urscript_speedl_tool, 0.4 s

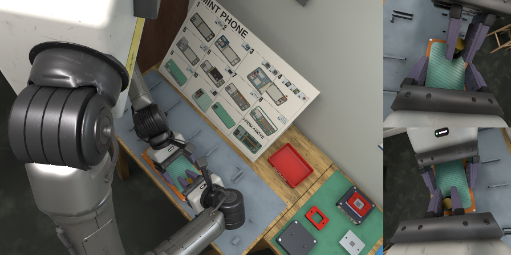R 99 996 264, -53 64 56, 73 0 68, 18. L 82 1020 299, 50 68 -54, -73 0 -68, 76. Base. Camera 1054, 10 92 39, 99 -11 0

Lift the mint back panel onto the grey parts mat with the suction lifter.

speedl(in_tool([-0.001, 0.000, -0.001, 0.00, 0.00, 0.00]), a=5) # right
rq_move(255) # right
speedl(in_tool([0.026, 0.002, -0.017, 0.00, 0.05, 0.00]), a=5) # left
rq_move(0) # left
set_base([0.000, 0.000, 0.000])
